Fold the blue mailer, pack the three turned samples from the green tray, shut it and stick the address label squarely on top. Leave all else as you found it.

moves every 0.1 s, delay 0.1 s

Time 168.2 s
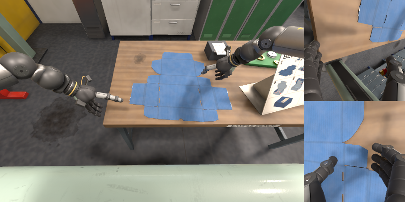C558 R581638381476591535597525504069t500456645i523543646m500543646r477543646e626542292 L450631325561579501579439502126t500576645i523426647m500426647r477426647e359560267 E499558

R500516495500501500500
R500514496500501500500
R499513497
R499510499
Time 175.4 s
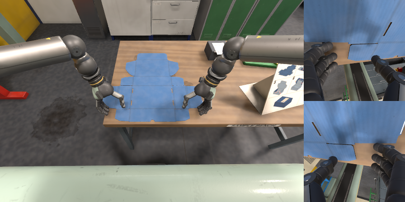C558 R550645331470591470595529491069t500456645i523545647m500543646r477543646e616543303 L453644330530591471595472511069t500544645i523451646m500457647r477457647e382556301 E499558

R494479500502499499500t500491500i500513499m500509500r500509500 L502495498t500491500i500508500m500508500r500508500e499493501
R481482512504499497500t500489500m500511500r500511500e485488511 L501490497t500489500i500511500m500511500r500511500e500488501
R468494524507499493500t500488500i500506500m500511500r500511500e467489526 L499486496t500488500i500511500m500511500r500511500e498489499
R461501531509499491500m500507500 L498488495503500496500t500490500i500511500m500511500r500511500e489494492
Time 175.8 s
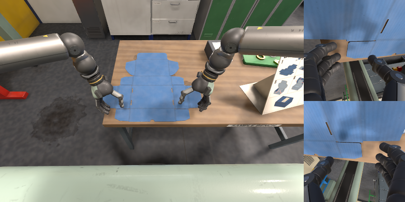C558 R544639334473593474596526493089t500447645i523557646m500553647r477553647e613539304 L453641329531591471595471511051t500535645i523459647m500466647r477466647e381553300 E499558

R459504532509499491500t500495500 L498492494506500494500t500495500i500512500m500505500r500505500
R460503532509499491500 L498496494507499492500t500499500i500503500m500501500r500501500
R462504531509500491500 L499501493508499491500t500491498i500503499m500504499r500504499
R462505531510500492500 L499503493508499491500t500498500i500501500m500502500r500502500
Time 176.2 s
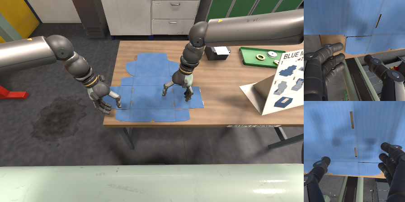C558 R527641349487598486599512498100t500441645i523559646m500558647r477558646e593537316 L453639327540589479592461509038t500529645i523469647m500473647r477473647e375552293 E499558

R463506530510499492500 L499503494508499491500t500499500i500505500
R470512525508499493500 L499504494508499491500
R478518518506499495500 L499505495508498491500t500498500i500501500m500501500r500501500
R490519509 L500504495507499492500t500501500i500502500m500500501r500500501
